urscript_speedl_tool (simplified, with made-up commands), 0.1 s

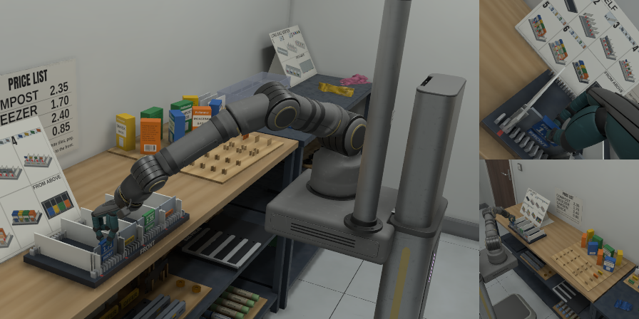R -263 676 1177, -1 100 -1, -89 -1 45, 0, tips 12 32 104, 14 47 105, 6 37 53. Base. Camera 757, 2 36 93, 100 -6 0

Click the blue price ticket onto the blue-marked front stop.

speedl(in_tool([0.002, 0.003, -0.032, 0.00, 0.00, 0.00]), a=5)
rq_move(255)
set_thumb([0.000, 0.000, 0.000])
set_index([0.000, 0.000, 0.000])
set_middle([0.000, 0.000, 0.000])
set_base([0.000, 0.000, 0.00])
